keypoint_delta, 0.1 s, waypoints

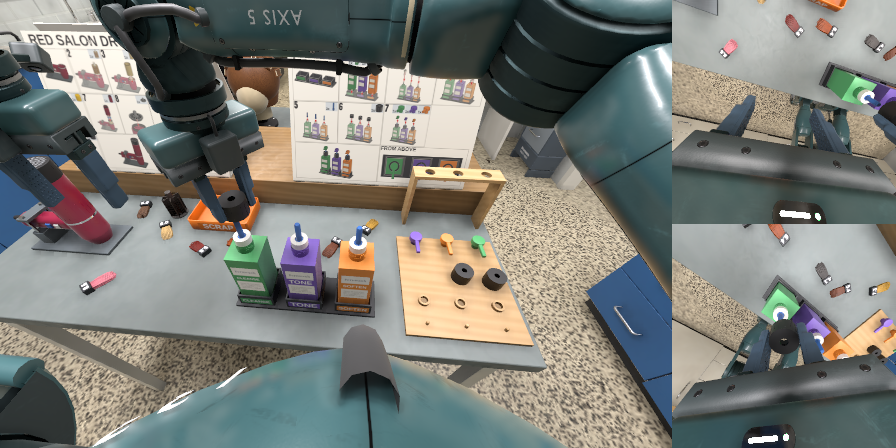R -142 236 266, 1 100 1, 69 -2 72, 36. L -323 209 252, 0 100 1, 100 0 -3, 76. Base. Head 5 46. Camera 466, 0 72 69, 100 0 0

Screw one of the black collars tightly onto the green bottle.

R492510500512500511488500489 L501500500500500499500500500 B501500500 E501500
